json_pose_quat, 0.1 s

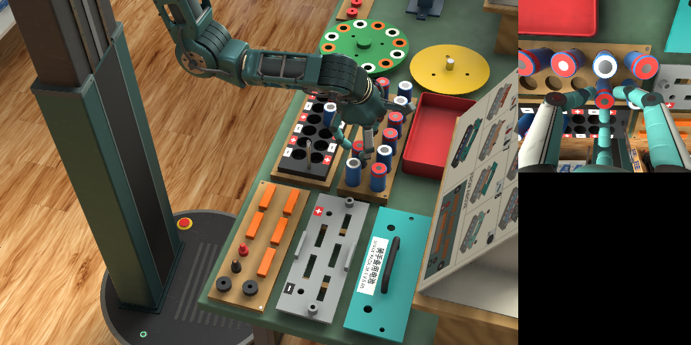R 463 -3 76, 0 -1 -100, -57 -82 0, 31, tips 0 -23 153, 21 12 152, -21 12 152. Base. Camera 563 -1014 1114, -21 64 -74, 97 22 -8
{"arm": {"position": [0.463, -0.003, 0.076], "rotation": [0.003, 0.955, -0.298, 0.001], "gripper": 0.031, "thumb": [0.000, -0.023, 0.153], "index": [0.021, 0.012, 0.152], "middle": [-0.021, 0.012, 0.152]}, "base": [0.000, 0.000, 0.000]}

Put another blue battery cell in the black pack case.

{"arm": {"position": [0.463, -0.004, 0.076], "gripper": 0.014, "thumb": [0.000, -0.022, 0.153], "index": [0.017, 0.010, 0.152], "middle": [-0.018, 0.010, 0.152]}}
